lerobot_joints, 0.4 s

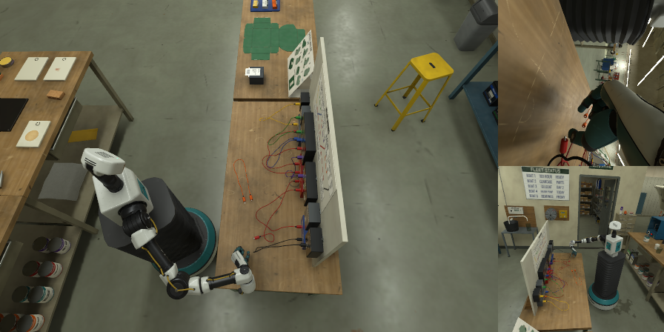R joints 10 61 74 120 -93 -156, 405 -438 49, 62 45 -64, -58 81 0, 19, tips 15 23 124, 15 70 126, 7 43 74, -10 40 66, -21 39 60. Torso joints 324. Base. Camera 374 -727 1562, 17 44 -88, 89 -45 -5
{"j1.pos": 9.8, "j2.pos": 61.4, "j3.pos": 74.4, "j4.pos": 119.5, "j5.pos": -92.9, "j6.pos": -155.8, "grip.pos": 20, "thumb_x.pos": 15.4, "thumb_y.pos": 22.8, "thumb_z.pos": 124.5, "index_x.pos": 15.2, "index_y.pos": 70.4, "index_z.pos": 125.8, "middle_x.pos": 6.6, "middle_y.pos": 43.4, "middle_z.pos": 74.2, "ring_x.pos": -9.7, "ring_y.pos": 40.0, "ring_z.pos": 65.8, "little_x.pos": -21.3, "little_y.pos": 39.0, "little_z.pos": 59.6, "t1.pos": 324.5, "forward.pos": 0.0, "left.pos": 0.0, "turn_left.pos": 0.0}

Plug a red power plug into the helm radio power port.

{"j1.pos": 8.4, "j2.pos": 62.6, "j3.pos": 80.0, "j4.pos": 116.4, "j5.pos": -87.2, "j6.pos": -142.6, "grip.pos": 20, "thumb_x.pos": 15.6, "thumb_y.pos": 22.8, "thumb_z.pos": 124.5, "index_x.pos": 15.8, "index_y.pos": 70.6, "index_z.pos": 125.8, "middle_x.pos": 6.6, "middle_y.pos": 43.5, "middle_z.pos": 74.4, "ring_x.pos": -9.7, "ring_y.pos": 40.0, "ring_z.pos": 65.9, "little_x.pos": -21.1, "little_y.pos": 39.0, "little_z.pos": 59.7, "t1.pos": 324.5, "forward.pos": -0.1, "left.pos": 0.0, "turn_left.pos": 0.0}
